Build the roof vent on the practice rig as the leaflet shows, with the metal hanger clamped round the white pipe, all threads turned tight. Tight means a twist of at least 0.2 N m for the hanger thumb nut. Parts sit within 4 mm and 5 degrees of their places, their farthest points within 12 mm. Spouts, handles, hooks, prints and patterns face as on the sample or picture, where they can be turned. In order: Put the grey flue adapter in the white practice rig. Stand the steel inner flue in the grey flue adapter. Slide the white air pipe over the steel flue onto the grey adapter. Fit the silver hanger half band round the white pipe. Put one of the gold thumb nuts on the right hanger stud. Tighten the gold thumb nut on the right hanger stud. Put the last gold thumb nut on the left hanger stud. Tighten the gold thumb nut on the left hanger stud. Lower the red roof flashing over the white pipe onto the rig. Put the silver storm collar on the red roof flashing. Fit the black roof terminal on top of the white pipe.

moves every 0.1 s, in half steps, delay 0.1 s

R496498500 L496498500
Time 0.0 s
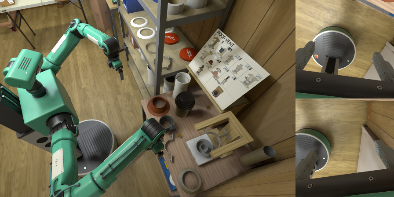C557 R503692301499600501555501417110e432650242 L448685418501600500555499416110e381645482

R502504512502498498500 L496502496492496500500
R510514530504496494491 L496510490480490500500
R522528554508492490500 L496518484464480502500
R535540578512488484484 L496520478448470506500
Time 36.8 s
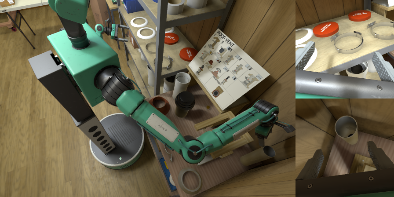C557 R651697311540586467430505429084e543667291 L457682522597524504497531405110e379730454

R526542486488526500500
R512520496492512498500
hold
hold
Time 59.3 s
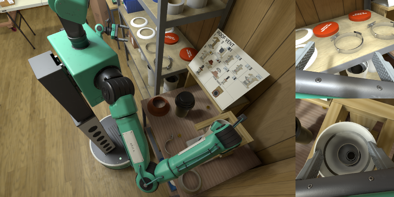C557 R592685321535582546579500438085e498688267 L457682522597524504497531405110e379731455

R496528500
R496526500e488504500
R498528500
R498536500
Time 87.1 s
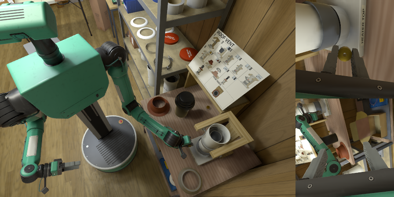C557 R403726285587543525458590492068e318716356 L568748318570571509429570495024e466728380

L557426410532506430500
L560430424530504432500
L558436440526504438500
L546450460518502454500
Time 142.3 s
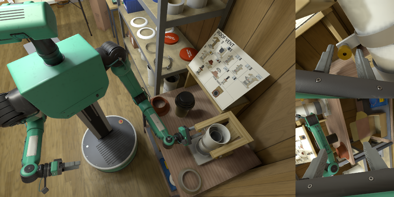C557 R403725286587543525458590491068e318716356 L580727338593500536526568432041e482727398

L498498500434498474500
L498498500410498467500
L498498500398500461500
L498498502396500461500e490502496
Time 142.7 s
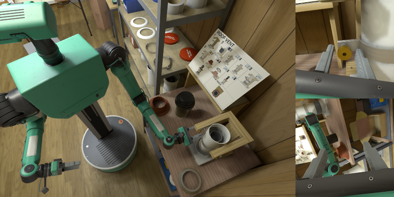C557 R403726285587543525458590491068e318716356 L580727338593500537536519409041e480728396

L498498502396500461500
L500498502396500461500
L498498500396500461500
L498498500396500461500
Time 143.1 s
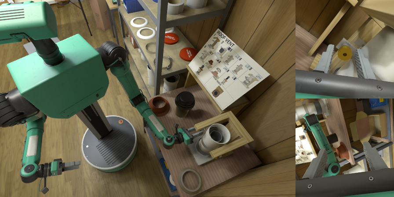C557 R403725286587543525458590491068e318716356 L580727338593500537530441425041e477728395

L498498502396500461500
L500500502402500463500
L500498502438500476500
L500498502478500490500
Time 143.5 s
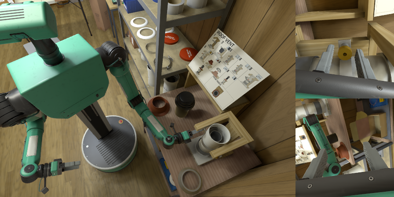C557 R402726286587543525458590491068e318716356 L580727338593500536507402484041e474729393

L498498502
L498498502500500500500
L498498502500500500472
hold
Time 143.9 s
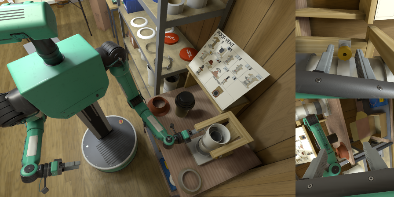C557 R403726285587543525458590491068e318716356 L580727338593500536505401488041e474729393

hold
hold
L500498500506500504500
L500498500542500516500e512498504
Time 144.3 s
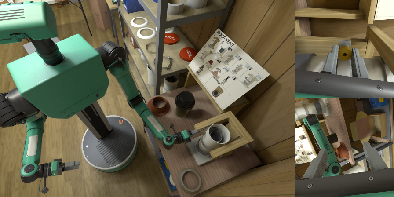C557 R402725285587543525458590491068e318716356 L580727338593500536505401487025e474729393

L500498502582500531500
L500498502602500539500
L500498502606500539500
L502500502604500539500
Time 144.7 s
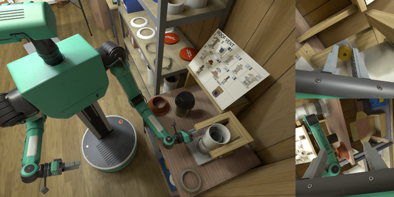C557 R403726285587543525458590492068e318716356 L580726338593500537525428435025e476729394

L502500502604500539500
L502500502606500539500e520496512
L502500502606500539500
L502500502606500539500
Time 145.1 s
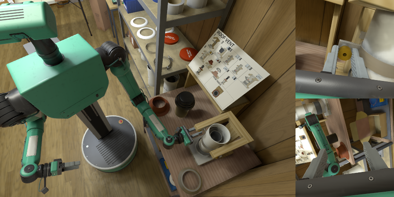C557 R402726285587543525458590492068e318716356 L580726338593500537537502407025e479728396

L502500504606500541500
L502500504604500541500e522494512
L502500504604500539500
L502500504604500539500
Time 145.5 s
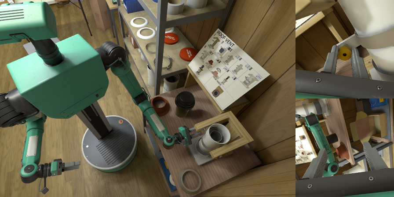C557 R402726285587543525458590492068e318716356 L580726338593500537524575439025e482727398

L502500504606500541500
L502500504606500541500
L502500504606500539500
L502500504604500539500e528488514
